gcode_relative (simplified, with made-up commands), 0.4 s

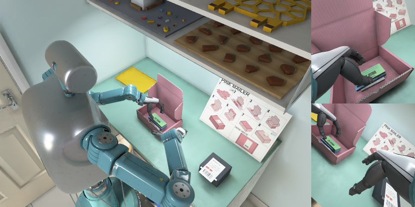R 409 -219 954, -5 17 -98, 97 26 0, 93, tips 15 -8 124, 21 97 127, 4 101 125. L 474 30 891, 1 -43 -90, -100 -3 0, 55, tips 15 -12 124, 21 -82 125, 4 -82 125. Base. Camera -48 -737 1962, 38 57 -73, 81 -58 -3

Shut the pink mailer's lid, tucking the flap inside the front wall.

T1 G91 G1 X0.0 Y0.0 Z0.0 A0.0 B0.0 C0.0 S92.9
T2 G91 G1 X-8.6 Y-6.0 Z73.1 A-3.7 B-0.2 C-9.0 S96.0
T2 M100 (thumb) 0.9 18.8 -0.7
T2 M100 (index) 0.1 -17.8 -0.8
T2 M100 (middle) -0.1 -20.0 0.2
